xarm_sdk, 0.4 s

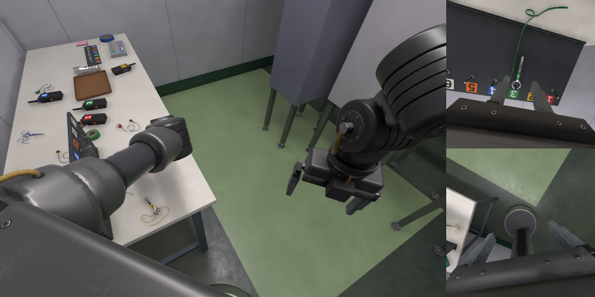R 376 -92 352, 0 0 -100, 0 -100 0, 110. L 368 531 131, -78 61 -12, -61 -79 0, 44. Base. Camera 123 27 744, 60 23 -76, 35 -94 0
right.set_servo_cartesian([375.8, -92.1, 351.8, -180.0, 0.0, -0.1])
right.set_gripper_position(850)
left.set_servo_cartesian([367.5, 530.6, 130.6, 179.2, 83.2, -38.7])
left.set_gripper_position(341)
base.move(0.0, 0.0, 0.0)

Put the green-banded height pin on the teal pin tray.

right.set_servo_cartesian([375.7, -91.8, 351.9, -180.0, 0.0, 0.0])
left.set_servo_cartesian([341.7, 556.1, 114.7, 181.8, 85.1, -36.0])
left.set_gripper_position(233)
base.move(0.2, 0.0, 0.0)
